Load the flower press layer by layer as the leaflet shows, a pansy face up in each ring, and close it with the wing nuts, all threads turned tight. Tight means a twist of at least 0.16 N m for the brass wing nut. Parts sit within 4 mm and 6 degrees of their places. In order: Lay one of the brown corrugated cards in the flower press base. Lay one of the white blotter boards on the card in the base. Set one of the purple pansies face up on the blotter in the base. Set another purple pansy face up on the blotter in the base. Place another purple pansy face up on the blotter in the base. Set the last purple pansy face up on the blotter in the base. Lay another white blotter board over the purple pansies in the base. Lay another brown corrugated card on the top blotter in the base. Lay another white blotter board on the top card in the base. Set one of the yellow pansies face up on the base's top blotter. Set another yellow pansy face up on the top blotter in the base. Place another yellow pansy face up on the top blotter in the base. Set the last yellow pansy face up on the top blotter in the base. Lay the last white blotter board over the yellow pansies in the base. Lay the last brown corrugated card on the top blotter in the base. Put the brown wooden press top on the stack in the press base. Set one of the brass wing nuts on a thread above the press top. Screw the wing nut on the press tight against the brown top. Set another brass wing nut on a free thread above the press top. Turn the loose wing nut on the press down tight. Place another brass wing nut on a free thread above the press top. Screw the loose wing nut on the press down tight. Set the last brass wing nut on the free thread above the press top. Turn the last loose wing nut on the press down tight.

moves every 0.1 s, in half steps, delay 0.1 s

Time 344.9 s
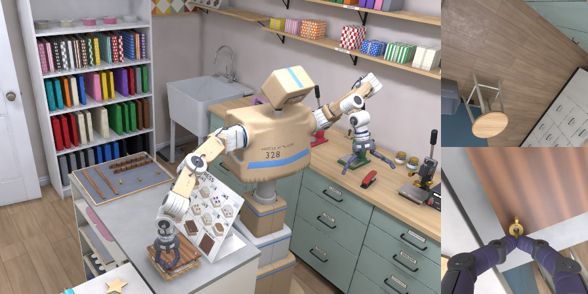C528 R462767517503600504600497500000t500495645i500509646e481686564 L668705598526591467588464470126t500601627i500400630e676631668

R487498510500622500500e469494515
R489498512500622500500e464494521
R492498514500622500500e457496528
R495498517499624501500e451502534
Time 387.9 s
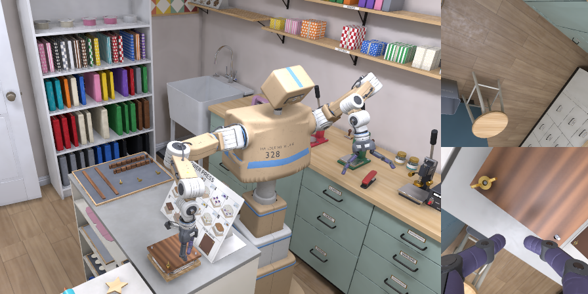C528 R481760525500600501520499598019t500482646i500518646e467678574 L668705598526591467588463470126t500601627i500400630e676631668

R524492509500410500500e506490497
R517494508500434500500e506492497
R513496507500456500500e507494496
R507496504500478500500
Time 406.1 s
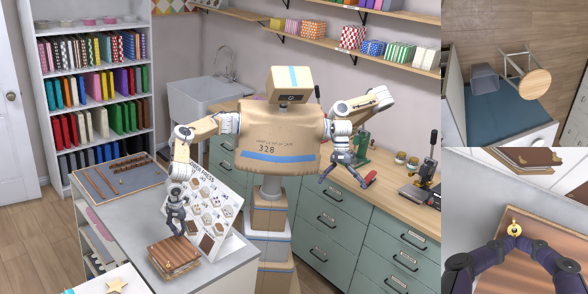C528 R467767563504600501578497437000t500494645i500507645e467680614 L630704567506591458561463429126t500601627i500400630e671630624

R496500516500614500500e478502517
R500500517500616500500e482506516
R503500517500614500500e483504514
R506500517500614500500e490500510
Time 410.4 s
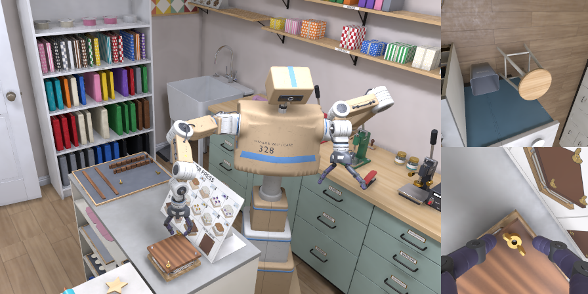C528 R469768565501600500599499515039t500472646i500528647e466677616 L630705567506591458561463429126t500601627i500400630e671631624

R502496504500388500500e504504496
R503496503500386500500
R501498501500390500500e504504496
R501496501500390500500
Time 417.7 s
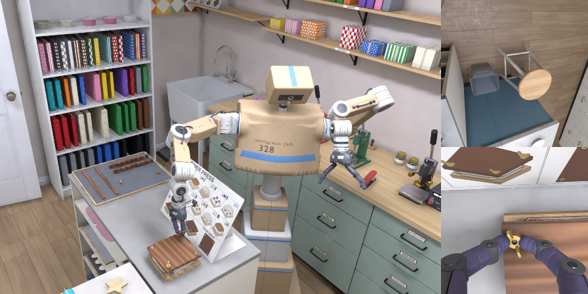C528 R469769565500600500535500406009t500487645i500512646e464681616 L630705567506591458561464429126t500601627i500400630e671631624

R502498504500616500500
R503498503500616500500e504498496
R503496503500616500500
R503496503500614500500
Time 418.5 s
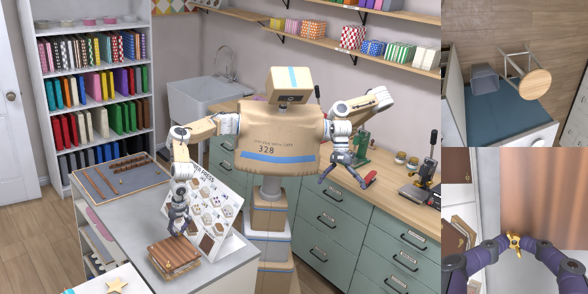C528 R469769565500600500419500442009t500487645i500512646e464683616 L630705567506591458561463429126t500601627i500400630e671631624

Rt500510496i500485494
Rt500502499i500497499
Rt500498500i500502500
Rt500496500i500503500
Rt500492500i500508500
Rt500485500i500516500
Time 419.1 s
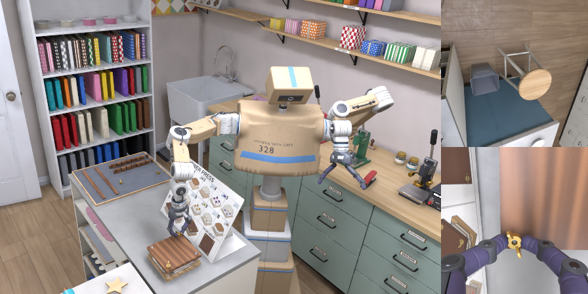C528 R469769565500600500419500442014t500484645i500515646e464683616 L630705567506591458561463429126t500601627i500400630e671631624

Rt500489500i500513500
Ri500510500
Ri500505500
Ri500501500
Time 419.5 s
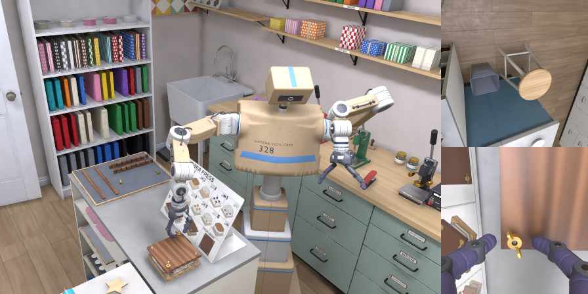C528 R469769565500600500419500442040t500472645i500528646e464683616 L630705567506591458561463429126t500601627i500400630e671631624

R502494504500482500500i500499500
R502494504500436500500t500500501
R503494503499398501500e511482494
R503492503500380500500
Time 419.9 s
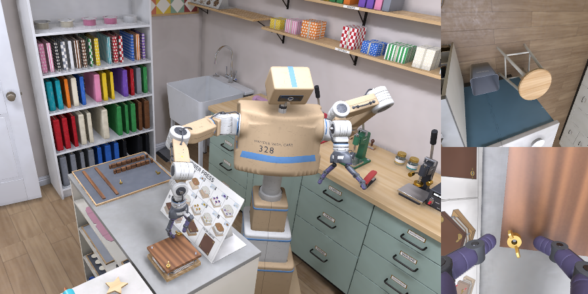C528 R469768565500600500432500427041t500471646i500529646e464682616 L630705567506591458561463429126t500601627i500400630e671631624

R503492503500378500500
R503494503500378500500
R503496503500378500500
R500496503500380500500
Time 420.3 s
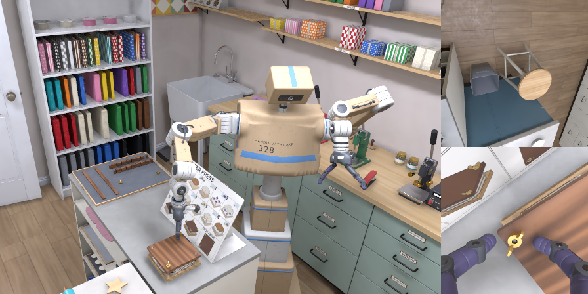C528 R469768565500600500524500403040t500471646i500528646e465677616 L630705567506591458561463429126t500601627i500400630e671631624

R502496504500386500500
R503496503500388500500e507496496
R503496503500386500500e504506496
R501496501500386500500
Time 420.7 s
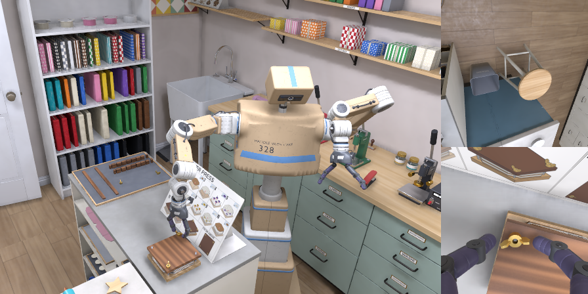C528 R469768565500600500583500444040t500471646i500528646e466676616 L630705567506591458561463429126t500601627i500400630e671631624

R502498504500384500500e504504496
R503498503500384500500
R503496503500386500500e503502497
R503494503499384501500
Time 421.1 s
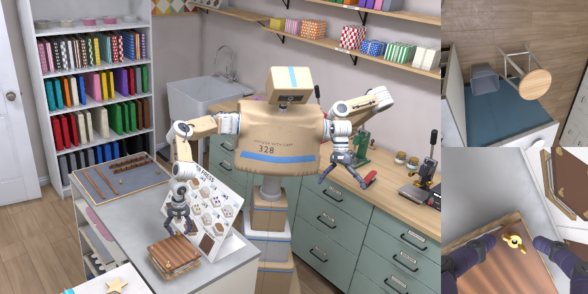C528 R469768565500600501597499524040t500471646i500528646e466676616 L630705567506591458561463429126t500601627i500400630e671631624

R502496504500384500500e503502497
R503496503500386500500
R501498501500384500500e506506494
R501496501500386500500
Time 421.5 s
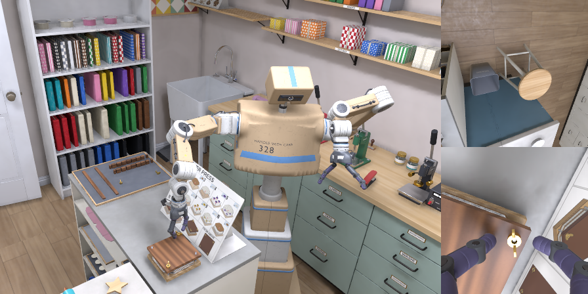C528 R469768565500600500546499589040t500471646i500528646e466676616 L630705567506591458561463429126t500601627i500400630e671631624

R502496504500386500500e504506496
R503496503500384500500
R502498504500384500500e503504497
R503496503499384499500e503504497
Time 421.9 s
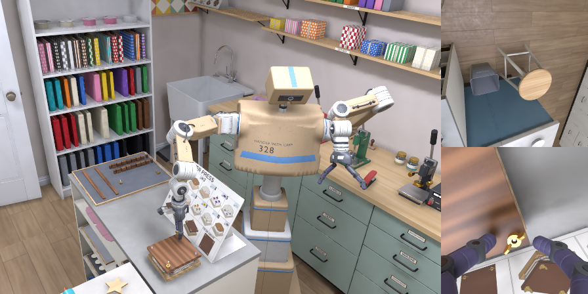C528 R469768565500600501455499590040t500471646i500528646e466676615 L630705567506591458561463429126t500601627i500400630e672631624

R503496503499384499500
R503496503500384500500e503502497
R503496503499386501500
R500498503500386500500
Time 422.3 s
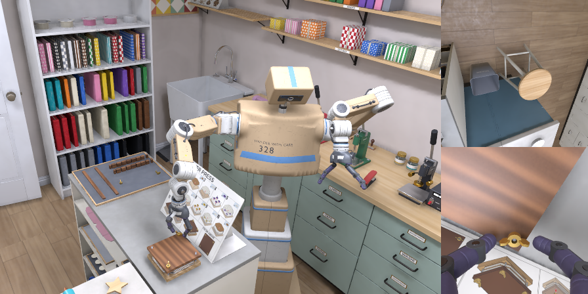C528 R469768565500600500407500536040t500471646i500528646e466676616 L630705567506591458561463429126t500601627i500400630e671631624

R501496501500402500500
R503496503500444500500
R502496504
hold
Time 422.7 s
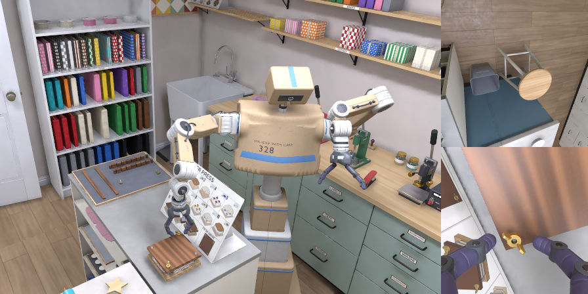C528 R469768565500600500404500472040t500471646i500528646e467674615 L630705567506591458561463429126t500601627i500400630e671631624

hold
R503498503t500506500i500496501
hold
R501500501t500506500i500495500
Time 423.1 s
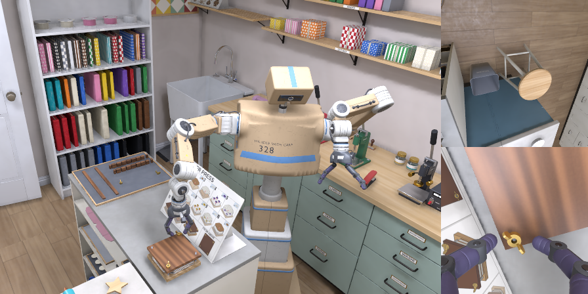C528 R469768565500600500404500471036t500474646i500527647e467674615 L630705567506591458561463429126t500601627i500400630e671631624

Rt500506500i500494500
R503498503t500506500i500494500
Rt500506500i500494500
Rt500506500i500494500
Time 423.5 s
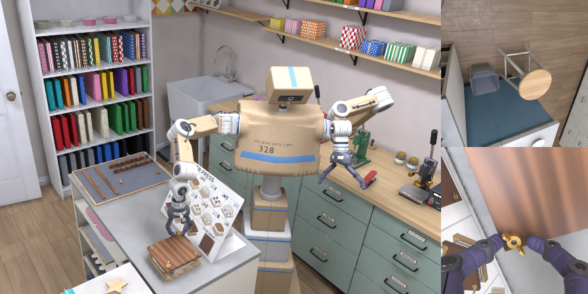C528 R469768565500600500404500471020t500483646i500520647e467674615 L630705567506591458561463429126t500601627i500400630e671631624

Rt500506500i500494500
Rt500501500i500494500
Ri500494499
R500498503t500505498i500495498
R501498501500508500500t500513495i500486494
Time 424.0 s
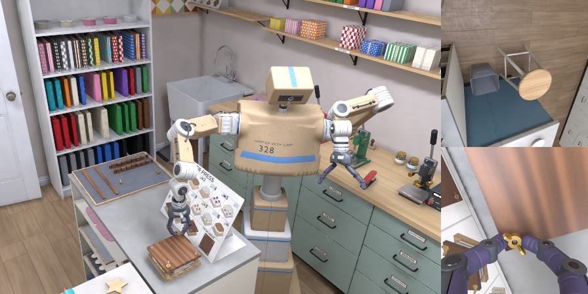C528 R469768565500600500404500471014t500484647i500515647e467674615 L630705567506591458561463429126t500601627i500400630e671631624

R503498503500548500500t500519491i500478489
R503496503500592500500t500520491i500476488
R500496503499612501500i500475487
R500496503499616501500
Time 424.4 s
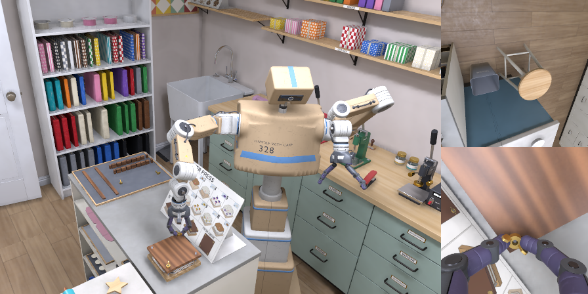C528 R469768565500600500400500505010t500487646i500513646e466676615 L630705567506591458561464429126t500601627i500400630e671631624

R500496503500616500500
R501496501500620500500
R503496503500618500500
R503496503500618500500e504504496
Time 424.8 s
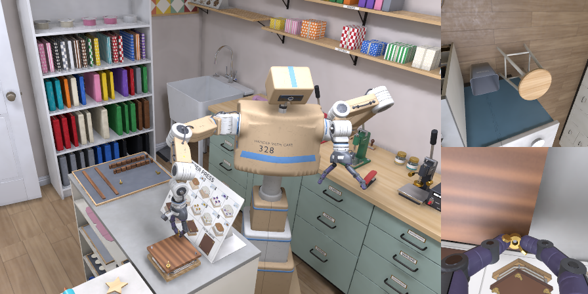C528 R469769565500600500438500578009t500487646i500513646e465680616 L630705567506591458561464429126t500601627i500400630e671631624

R503496503500618500500
R503496503501618501500e503500494
R503496503500620500500e508498494
R503496503500618500500
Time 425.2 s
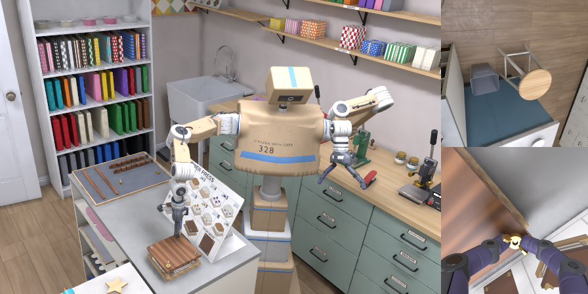C528 R469769565500600500529500596009t500487646i500513646e465680616 L630705567506591458561463429126t500601627i500400630e672631624

R504496504500618500500e507498496
R503496503500616500500
R503496503500618500500e504502496
R503496503500620500500e504502496
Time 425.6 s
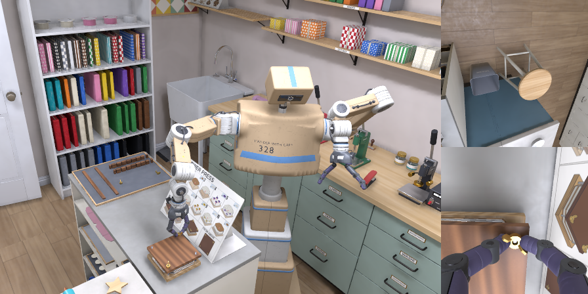C528 R469769565500600500591500540009t500487646i500513646e464681616 L630705567506591458561463429126t500601627i500400630e672631624

R503496503500620500500
R503496503500618500500e510502496
R503496503500616500500
R503494503500618500500e510500496
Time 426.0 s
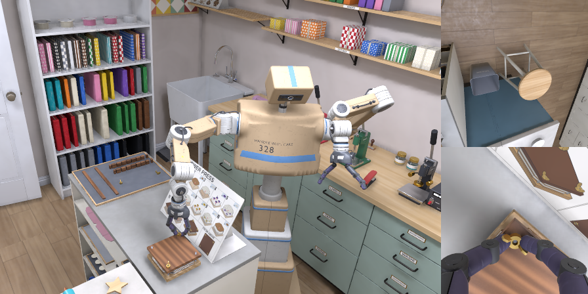C528 R469769565500600500594500467009t500487646i500513646e464681616 L630705567506591458561463429126t500601627i500400630e672631624

R501496501500620500500e508496494
R501496501500618500500
R501494501500620500500e504502496
R501496501500616500500e504498496
